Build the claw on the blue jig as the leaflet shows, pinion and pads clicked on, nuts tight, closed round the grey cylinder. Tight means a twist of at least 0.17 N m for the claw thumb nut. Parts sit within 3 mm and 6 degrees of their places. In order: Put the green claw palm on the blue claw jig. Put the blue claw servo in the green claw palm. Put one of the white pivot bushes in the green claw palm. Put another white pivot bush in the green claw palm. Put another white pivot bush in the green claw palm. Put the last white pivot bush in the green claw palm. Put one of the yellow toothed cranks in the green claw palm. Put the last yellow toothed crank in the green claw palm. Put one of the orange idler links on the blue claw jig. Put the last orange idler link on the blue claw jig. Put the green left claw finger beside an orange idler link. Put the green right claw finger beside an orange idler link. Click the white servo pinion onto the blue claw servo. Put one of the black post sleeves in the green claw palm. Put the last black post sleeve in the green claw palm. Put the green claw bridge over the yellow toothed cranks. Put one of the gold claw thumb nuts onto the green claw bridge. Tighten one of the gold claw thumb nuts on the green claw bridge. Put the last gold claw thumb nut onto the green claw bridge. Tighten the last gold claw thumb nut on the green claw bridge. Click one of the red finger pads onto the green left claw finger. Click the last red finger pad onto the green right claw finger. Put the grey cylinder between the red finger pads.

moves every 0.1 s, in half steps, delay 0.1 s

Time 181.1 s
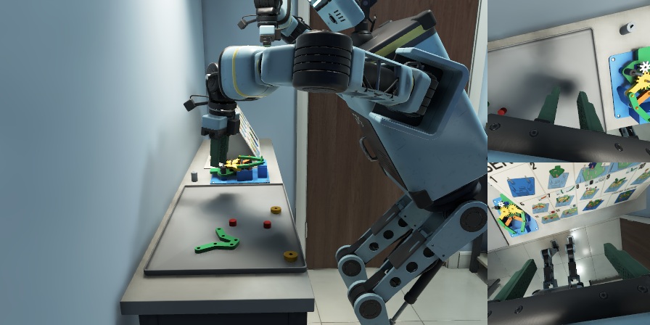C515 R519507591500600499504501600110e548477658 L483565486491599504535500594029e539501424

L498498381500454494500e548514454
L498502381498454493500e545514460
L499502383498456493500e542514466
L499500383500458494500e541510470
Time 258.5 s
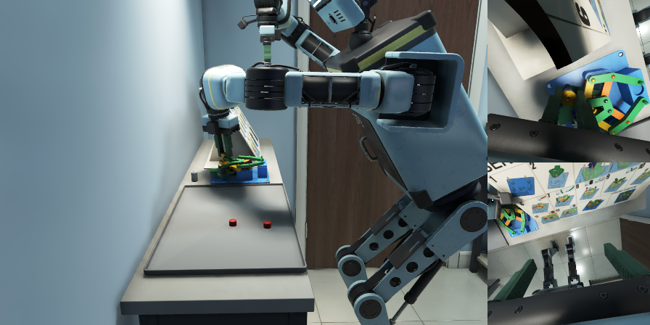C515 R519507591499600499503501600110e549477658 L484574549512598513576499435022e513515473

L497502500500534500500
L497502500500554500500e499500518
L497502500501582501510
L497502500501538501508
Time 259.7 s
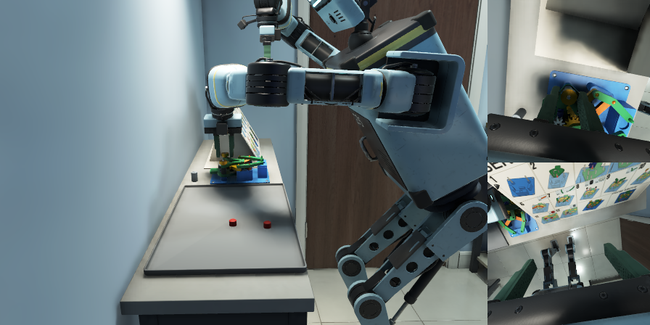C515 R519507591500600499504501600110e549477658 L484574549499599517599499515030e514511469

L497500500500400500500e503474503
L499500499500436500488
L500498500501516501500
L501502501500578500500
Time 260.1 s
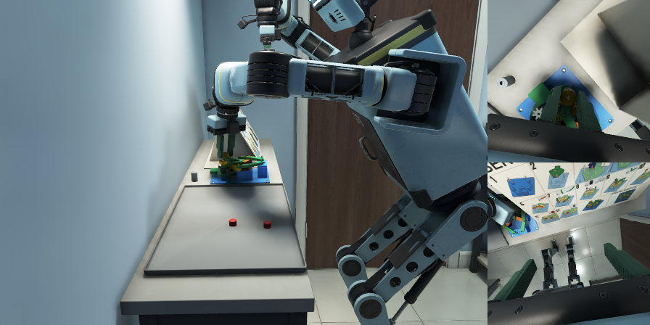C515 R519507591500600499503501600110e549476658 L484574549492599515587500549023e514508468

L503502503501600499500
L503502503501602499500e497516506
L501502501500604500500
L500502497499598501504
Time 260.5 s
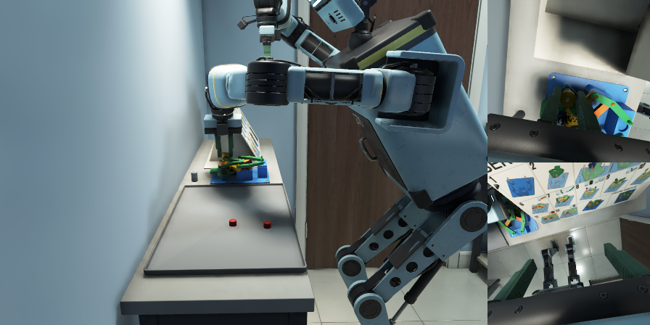C515 R519507591500600499504501600110e549477658 L484574550505598517597499477023e513512470

L498502496499572501500
L498502496499548501500
L497502497500538500500
L497502497500538500500e500498508
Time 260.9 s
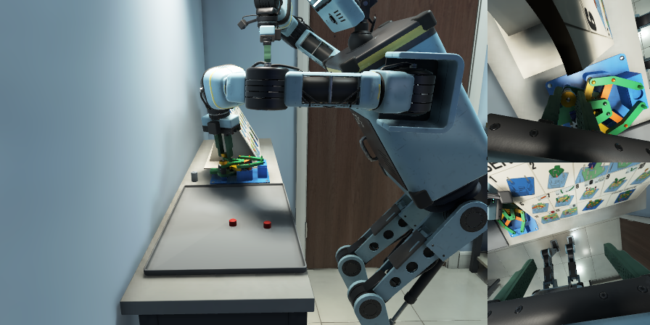C515 R519507591499600499503501600110e549477658 L485574549512598514579499439023e513515473

L497502497500536500500
L496502496499542501500
L494502497500570503500
L494502497501574501510
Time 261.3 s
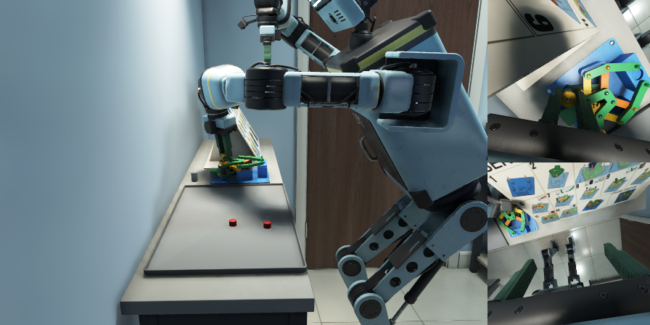C515 R519507591499600499503501600110e549477658 L485574549516598508551499414023e513515477

L494502500501508501508e499498504
L496502502500434500500e503490476
L500502500500400500500
L503502500500396500500
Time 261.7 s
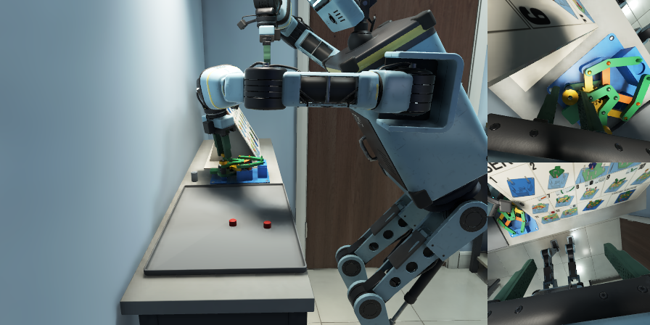C515 R518507591500600499503501600110e549477658 L484574549512598512574499433030e513514474

L503502503500398500500e505488472
L503502503501398499500
L501502501501398499500e504482484
L501502501500398500500
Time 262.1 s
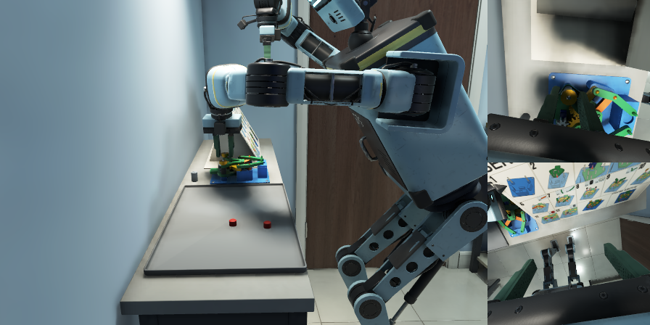C515 R519507591500600499503501600110e549477658 L484574549500599517600499503030e514511469

L500502503500400500500e503476500
L499500501503402500500
L500500500503432500500
L499500499500472500500
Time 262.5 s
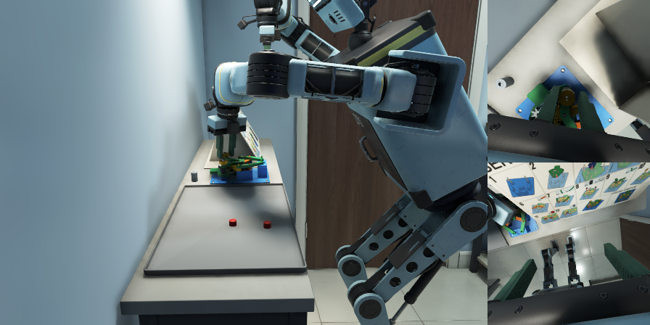C515 R519507591500600499504501600110e549477658 L484574549490598514577499564031e514507469

hold
hold
L501500501500544500482
L501500501500586500500e500514492
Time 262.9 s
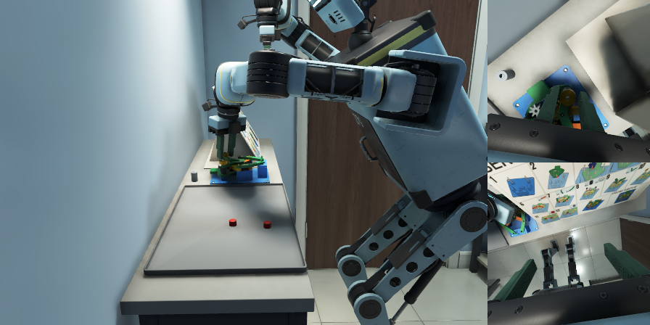C515 R519507591499600499503501600110e549477658 L484574549491599515583499556030e514508469

L499500499500600500500
L503500503500602500500
L501500501499602499500e498516511
L499500499500482500500
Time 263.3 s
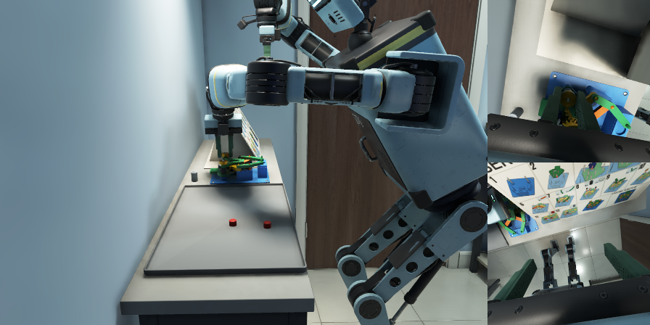C515 R518507591500600499504501600110e549477658 L484574550504598518599498484022e513512470

L498502496
hold
hold
hold
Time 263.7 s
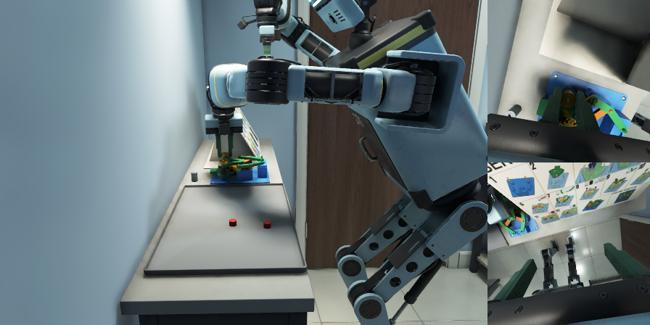C515 R518507591500600499503501600110e549477658 L484574550499598518599499510022e514511469

L502498489497516500500
L504496484497530500500
L502496483496520499500
L502496483496506499500
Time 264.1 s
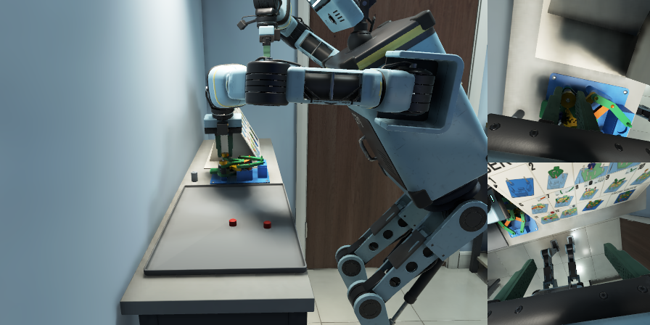C515 R518507591500600499504501600110e549477658 L484574550502598518600499496022e514512469

hold
hold
L501496484496516502500
L502496483496532502500
L502496483497538500500
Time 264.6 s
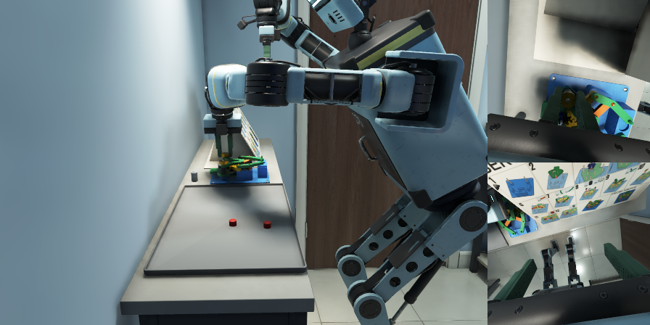C515 R518507591500600499504501600110e549477658 L484574550503598519599499487022e514513469

L499496483494536500500
L499496483494522500500
hold
hold
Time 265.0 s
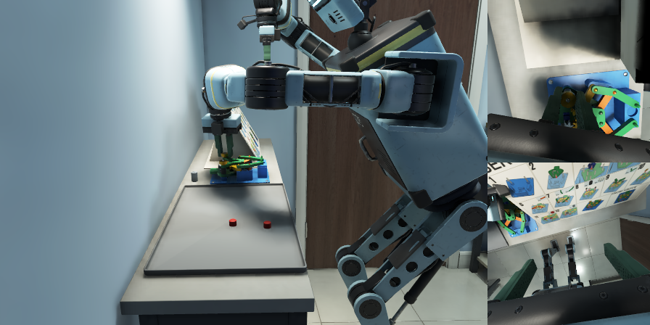C515 R518507591500600499503501600110e549477658 L484574550508598517594499467022e513514470

L499496483496514502500
L499496483496530502500e499496504
L498496485496538502500e500492506
L498496485496536502500
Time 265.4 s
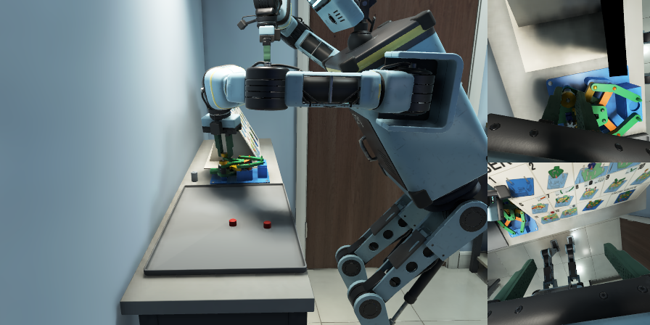C515 R518507591500600499504501600110e549477658 L485574550510598516588499453022e513514471

L496496483496522502500
hold
L495496485
hold
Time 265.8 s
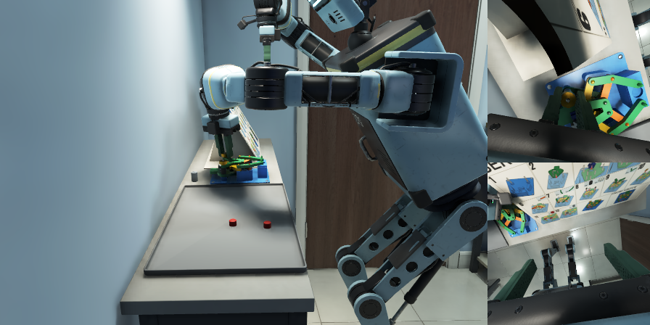C515 R518507591500600499503501600110e549477658 L485574550512598515581499441022e513514472

L495496485496500502500
L495496485496514502500
L495496485497530503500
L495496485497536503500
L494496486497534503500
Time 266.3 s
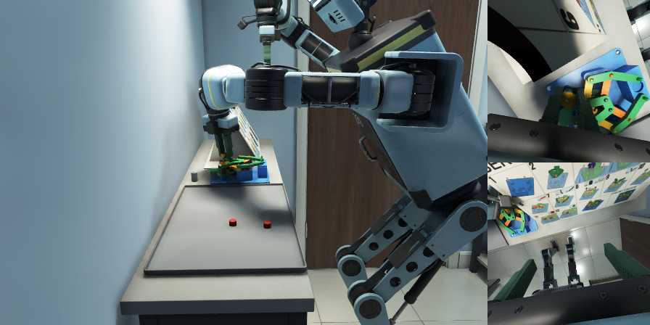C515 R518507591500600499503501600110e549477658 L485574550514598513571499430022e513515474

L494496486497522503500
hold
hold
L492496488497454503510e503486479
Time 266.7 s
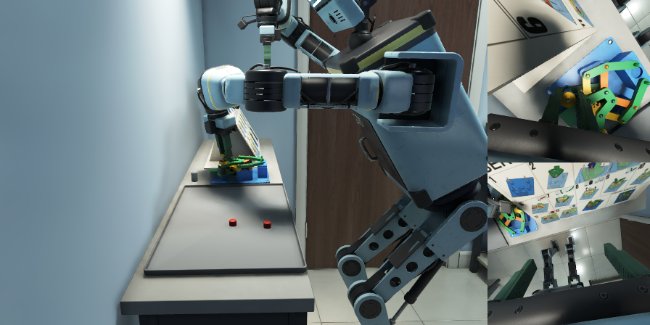C515 R519507591500600499503501600110e549477658 L485574549516598511561499421022e513516475

L492496488496408502509e506478467
L497496492499394501500e504484469
L500500500499396501500e505482477
L500500503500398500500
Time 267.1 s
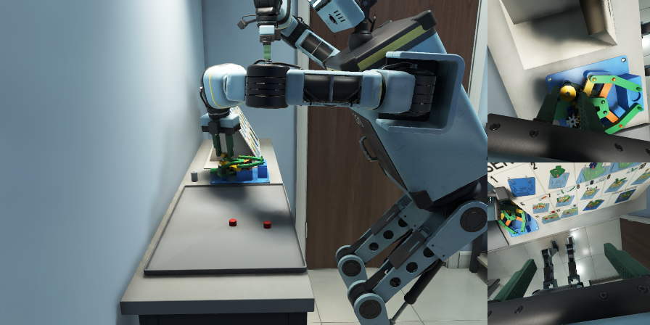C515 R518507590500600499503501600110e548477658 L484573547506599516596499472031e514512468

L499498501500400500500
L499500499500402500500e503480497
L500500500500402500500
L501500501500448500481
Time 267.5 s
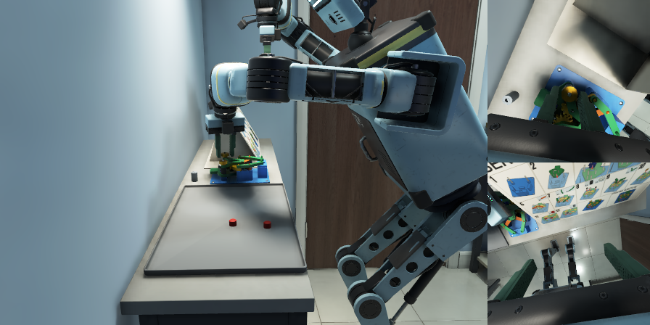C515 R519507591500600499503501600110e549477658 L484573548494599515589499545031e514508468

L500500500500526500500
L499500499500582500500e500512494
L499500499500600500500
L500500500500600500500
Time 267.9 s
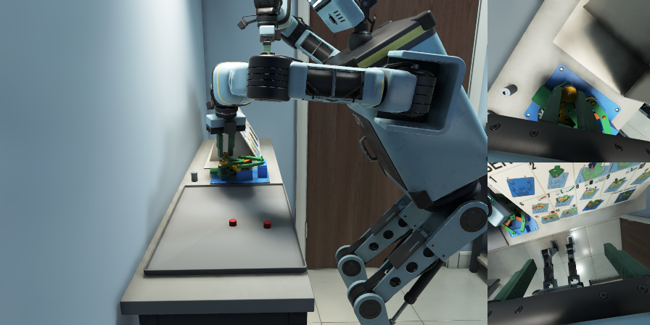C515 R518507591499600499503501600110e549476658 L484573548497599516598499521023e514510468

L501500499500600500500e495520514
L503500500500602500500
L503500500499604499500e497510527
L504500498499598499500
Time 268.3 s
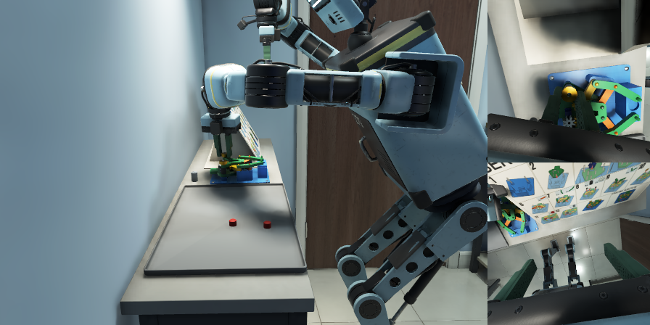C515 R518507591500600499504501600110e549477658 L484573548510598514586499449023e513514472

L504500498500572500500
L503500500500474500500e502496489
R501498499
R501498499
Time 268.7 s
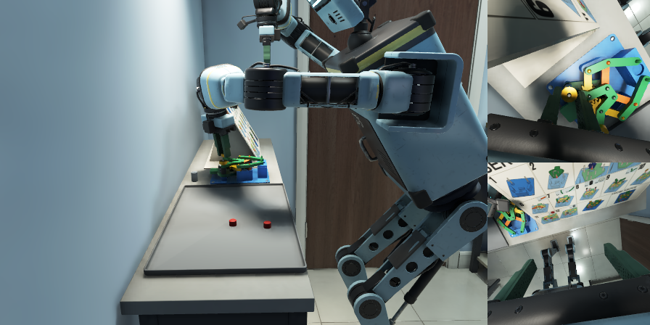C515 R518507591500600499503501600110e549477658 L484573548512598513576499435024e513514472

hold
hold
L503498500499516499500
L504498501499532499500
